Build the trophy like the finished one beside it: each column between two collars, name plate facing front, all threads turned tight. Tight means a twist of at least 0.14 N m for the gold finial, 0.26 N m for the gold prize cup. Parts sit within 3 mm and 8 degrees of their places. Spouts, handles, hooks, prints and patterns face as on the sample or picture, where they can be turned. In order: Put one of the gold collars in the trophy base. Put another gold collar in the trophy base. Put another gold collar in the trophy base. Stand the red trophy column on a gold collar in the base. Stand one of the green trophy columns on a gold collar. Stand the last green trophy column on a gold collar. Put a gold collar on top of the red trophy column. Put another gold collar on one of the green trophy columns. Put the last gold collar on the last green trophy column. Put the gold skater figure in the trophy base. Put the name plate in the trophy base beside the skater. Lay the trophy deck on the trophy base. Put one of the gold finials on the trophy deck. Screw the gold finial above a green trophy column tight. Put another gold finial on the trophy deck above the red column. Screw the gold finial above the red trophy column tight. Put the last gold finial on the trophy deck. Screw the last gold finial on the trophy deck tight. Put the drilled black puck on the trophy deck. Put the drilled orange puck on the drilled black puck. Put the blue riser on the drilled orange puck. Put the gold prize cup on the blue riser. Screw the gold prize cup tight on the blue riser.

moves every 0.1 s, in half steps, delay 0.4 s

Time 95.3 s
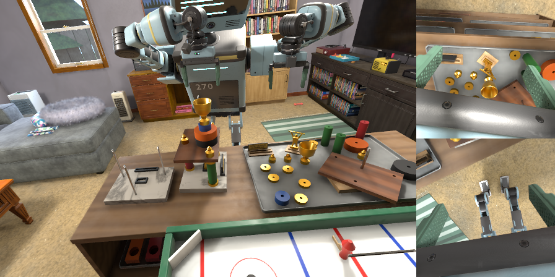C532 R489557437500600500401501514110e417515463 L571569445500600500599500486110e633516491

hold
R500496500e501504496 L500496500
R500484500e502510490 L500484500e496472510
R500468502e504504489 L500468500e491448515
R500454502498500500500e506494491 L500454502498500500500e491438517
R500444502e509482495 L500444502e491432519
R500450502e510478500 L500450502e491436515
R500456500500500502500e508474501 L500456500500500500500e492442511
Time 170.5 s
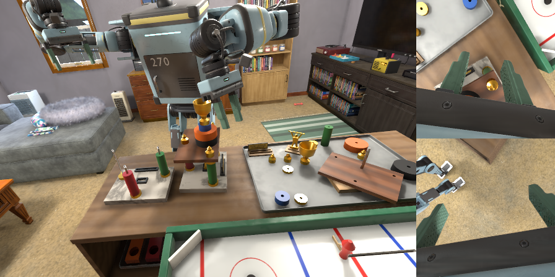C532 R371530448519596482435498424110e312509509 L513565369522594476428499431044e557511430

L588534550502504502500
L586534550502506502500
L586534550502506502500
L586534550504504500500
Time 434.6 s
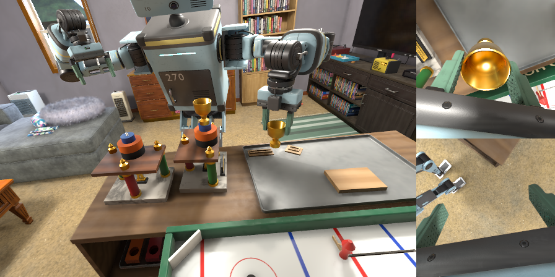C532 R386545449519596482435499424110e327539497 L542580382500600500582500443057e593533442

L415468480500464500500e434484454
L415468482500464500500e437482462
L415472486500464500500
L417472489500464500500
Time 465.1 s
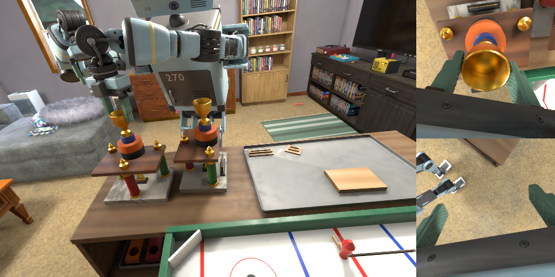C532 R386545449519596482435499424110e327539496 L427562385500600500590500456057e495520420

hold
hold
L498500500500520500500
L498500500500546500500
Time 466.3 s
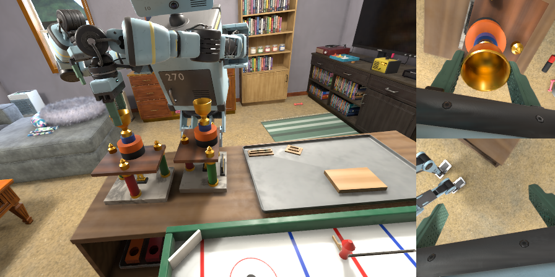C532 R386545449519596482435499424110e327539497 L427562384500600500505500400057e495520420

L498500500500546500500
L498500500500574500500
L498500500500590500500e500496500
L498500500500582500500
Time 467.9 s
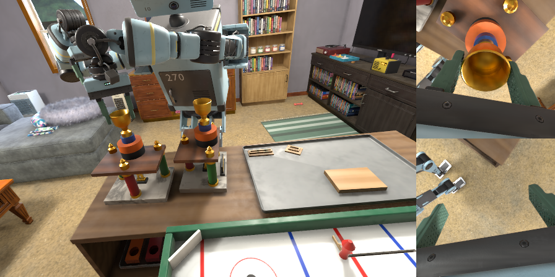C532 R386545449519596482435499424110e327539496 L427562384500600500406500467057e494521420

hold
L500500500500522500500
L500500500500548500500
L500500500500574500500
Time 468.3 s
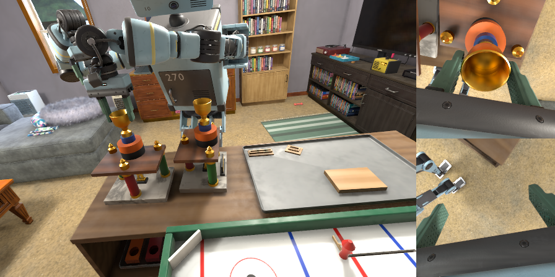C532 R386545449519596482435499424110e327539497 L427562384500600500400500505057e495521420

L500500500500590500500
L500500500500582500500e498494500
L500500500500560500500
L500500500500532500500
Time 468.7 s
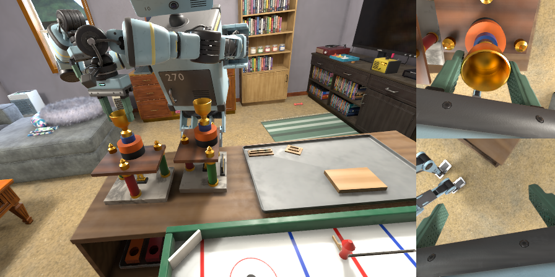C532 R386545449519596482435499424110e327539497 L427562384500600500404500528057e495521420

L500500500500512500500
hold
hold
L500500500500498500511
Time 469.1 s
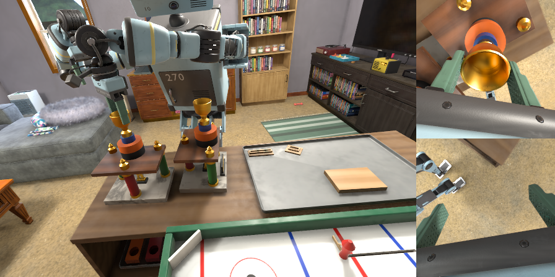C532 R386545449519596482435499424110e327539497 L427562384500600500431500572057e495521420

hold
L500500500500500500500
hold
L500500500500496500500
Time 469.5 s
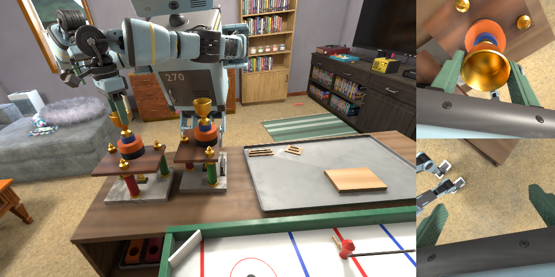C532 R386545449519596482435499424110e327539497 L427562384500600500433500574057e495521420

L500500500500478500500
L500500500500456500500
L500500500500430500500
L500500500500408500500
L500500500500398500500e498494500
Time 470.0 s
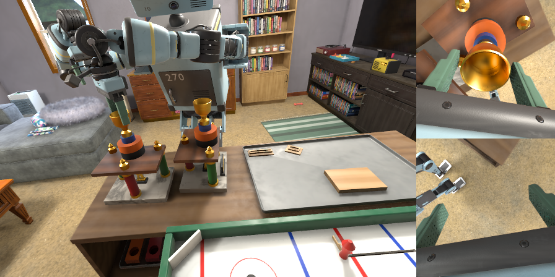C532 R386545449519596482435499424110e327539497 L427562384500600500432500573068e495521420

L500498500500396500500
L500498500500396500500
L500500500500396500500
L500502500500394500500e500496500
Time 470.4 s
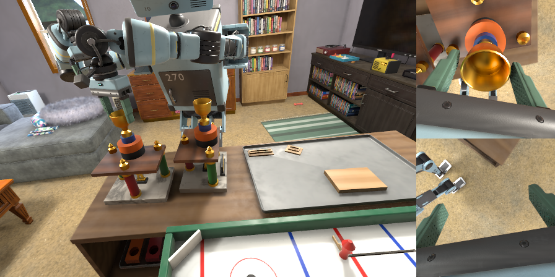C532 R386545449519596482435499424110e327539497 L427562384500600500406500533068e494521420

L500500500500396500500
L500500500500396500500
L500500500500396500500
L500500500500396500500
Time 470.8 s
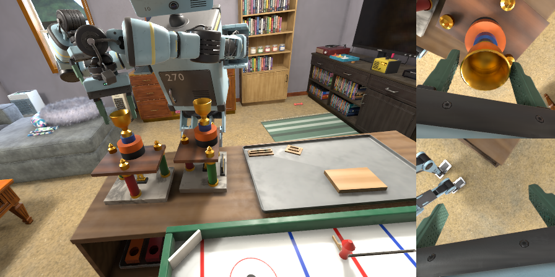C532 R386545449519596482435499424110e327539497 L427562384500600500409500458068e494521420

L500500500500396500500e502494502
L500500500500396500500
L500500500500396500500
L500502500500396500500
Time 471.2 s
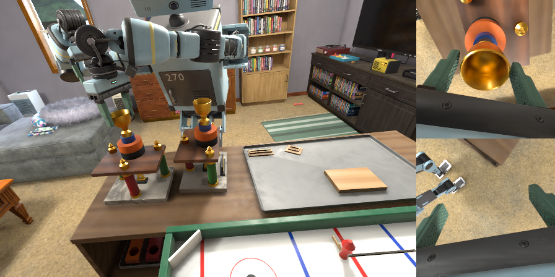C532 R386545449519596482435499424110e327539497 L427562384500600500465500406068e494521420

L500500500500396500500e500498500
L500500500500396502500
L500500500500398502500
L500498500500416500500e500494502
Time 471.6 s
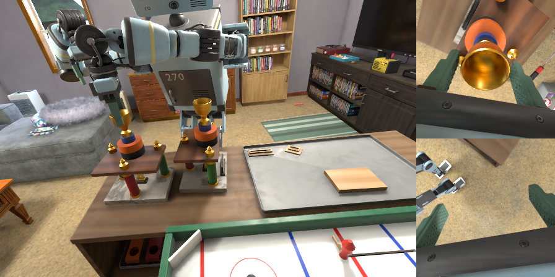C532 R386545449519596482435499424110e327539497 L427562384500600500540500408068e494520420

L500500500500440500500
L500498500500468500500
hold
L500500500
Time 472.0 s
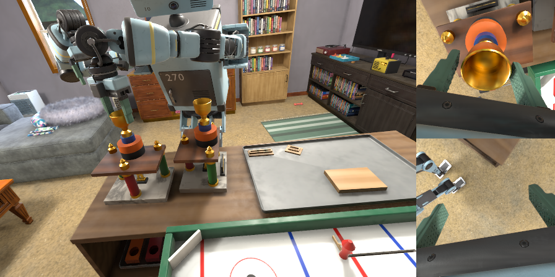C532 R386545449519596482435499424110e327539496 L427562384500600499592500462068e495520420

L500500500500502500497
hold
L500500500500500500497
hold
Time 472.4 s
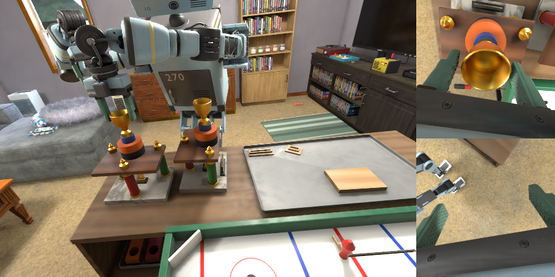C532 R386545449519596482435499424110e327539497 L427562384500600500599500489068e494519420

L500500500500500500497
hold
L500500500500500500497
hold
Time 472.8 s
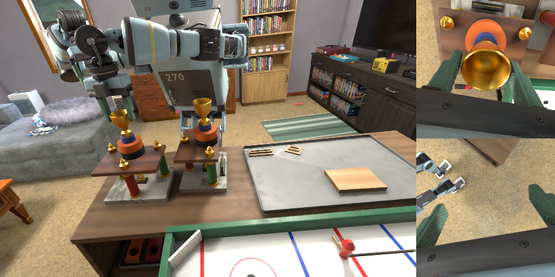C532 R386545449519596482435499424110e327539497 L427562384500600500599500489062e494520420

L500500500500504500500
L500500500500522500500
L500500500500544500500
L500500500500572500500
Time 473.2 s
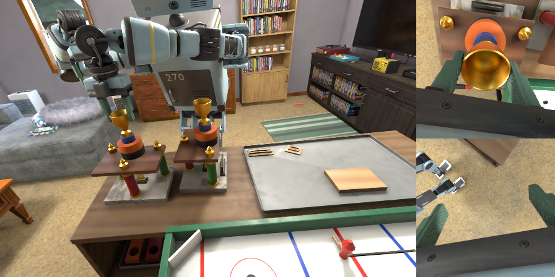C532 R386545449519596482435499424110e327539497 L427562384500600500599500489057e494520420

L500500500500590500500
L500500500500582500500e500496500
L500500500500562500500
L500500500500534500500
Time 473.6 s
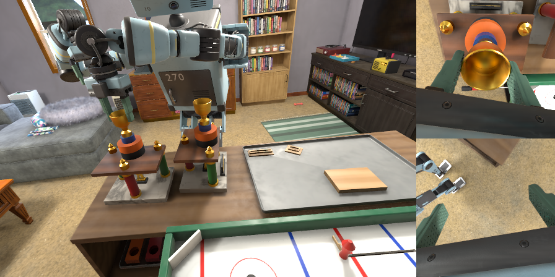C532 R386545449519596482435499424110e327539497 L427562384500600500596500473057e494520420

L500500500500512500497
hold
L500500500500502500509
hold
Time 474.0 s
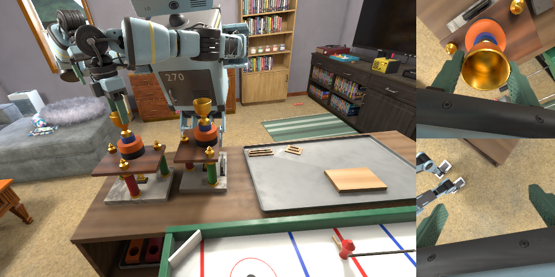C532 R386545449519596482435499424110e327539497 L427562384500600500567500425056e495520420

hold
L500500500500500500507
L500500500500502500500
L500500500500510500500
L500500500500518500500
L500500500500522500500
L500500500500522500500
L500500500500516500500
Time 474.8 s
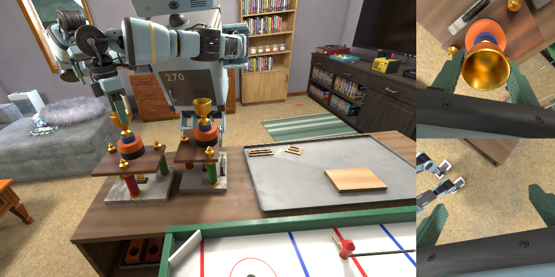C532 R386545449519596482435499424110e327539497 L427562384500600500563500422056e495520420

hold
hold
L500500500500502500512
hold
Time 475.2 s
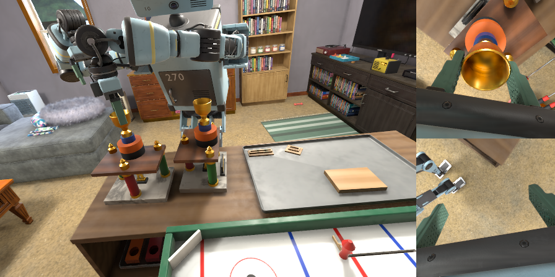C532 R386545449519596482435499424110e327539497 L427562384500600500552500415056e495520420

hold
hold
L500498500
L500484500
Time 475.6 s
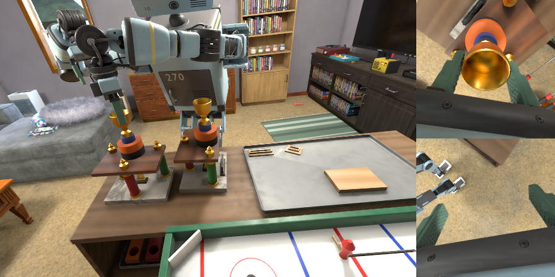C532 R386545449519596482435499424110e327539497 L427562384500600500551500414060e495520420

L502464500
L508442505
L515430509
L532428521e539460495
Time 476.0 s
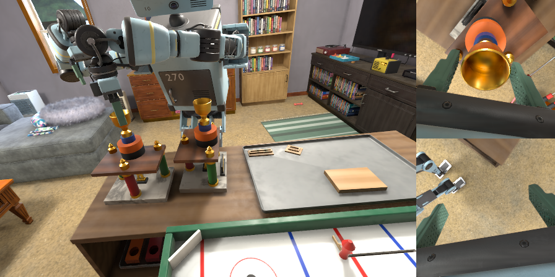C532 R386545449519596482435499424110e327539497 L427561384500600500550500413068e495520420

L551436533e566460486
L569454540e590462480
L576472547e600464483
Re500498500 L576492547e595472490
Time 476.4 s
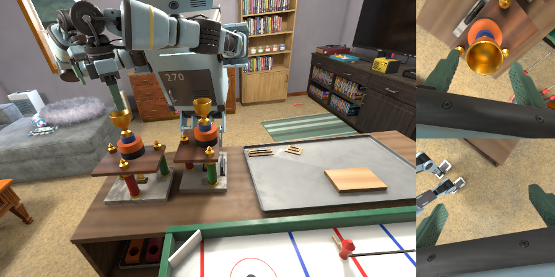C532 R386545449519596482435499424110e327539497 L429549386500600500550500413068e495515421

L567492542e583480495
L553502533e559496495
L536496523e540494500
L519500514
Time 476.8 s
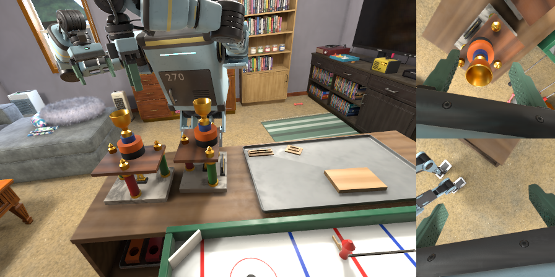C532 R386545449519596482435499424110e327539497 L444540395499600499550499413068e512507418

L506502505
hold
hold
hold
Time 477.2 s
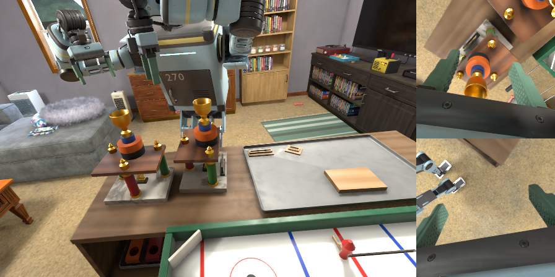C532 R386545449519596482435499424110e327538497 L454539401499600499550500413068e527503417

hold
hold
hold
hold
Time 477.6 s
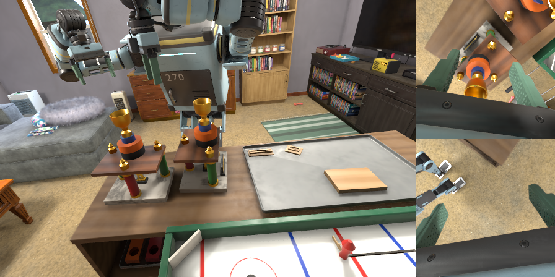C532 R386545449519596482435499424110e327538497 L454539401500600500550500413068e527504417

hold
hold
hold
hold
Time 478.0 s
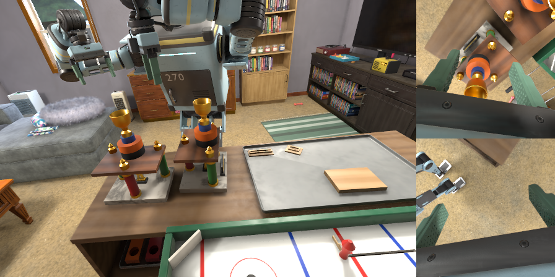C532 R386545449519596482435499424110e327538497 L454539401500600500550500413068e527504417

hold
hold
hold
hold
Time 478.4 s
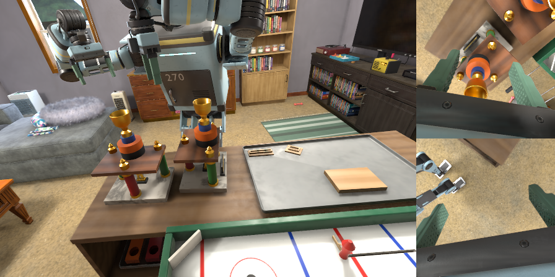C532 R386545449519596482435499424110e327538497 L454539401500600500550500413068e527504417

done
